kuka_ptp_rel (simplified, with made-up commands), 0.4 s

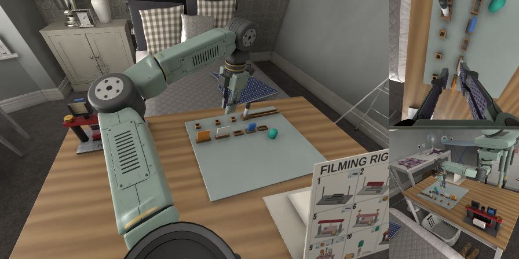R joints -20 104 77 91 75 102 -2, 692 -239 152, 0 0 -100, -95 -30 0, 24. Torso joints 600. Base. Head -12 46. Camera 235 -16 531, 68 -14 -72, -20 -98 0

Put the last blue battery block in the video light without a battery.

PTP_REL {A1 6.82, A2 -1.46, A3 1.82, A4 -2.95, A5 1.87, A6 -1.11, A7 9.25}
